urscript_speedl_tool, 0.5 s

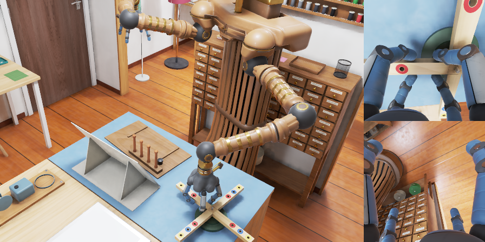R -278 882 2222, -1 100 0, 34 1 94, 195, tips 0 -110 179, 109 0 179, 0 109 179, -109 0 179. L 149 1145 1004, 2 100 -1, 100 -2 0, 55, tips 0 37 178, 36 1 178, -1 -38 178, -37 -1 178. Base. Camera 1204, 3 58 81, 100 -5 0

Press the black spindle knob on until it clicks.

speedl(in_tool([0.000, 0.000, 0.000, 0.00, 0.00, 0.00]), a=5) # right
rq_move(0) # right
set_thumb([0.000, 0.000, 0.000]) # right
set_index([0.000, 0.000, 0.000]) # right
set_middle([0.000, 0.000, 0.000]) # right
set_ring([0.000, 0.000, 0.000]) # right
speedl(in_tool([0.002, 0.000, -0.035, 0.00, 0.00, 0.00]), a=5) # left
rq_move(179) # left
set_thumb([0.000, 0.000, 0.000]) # left
set_index([-0.001, 0.001, 0.002]) # left
set_middle([0.001, 0.003, 0.002]) # left
set_ring([0.002, 0.001, 0.002]) # left
set_base([0.000, 0.000, 0.000])
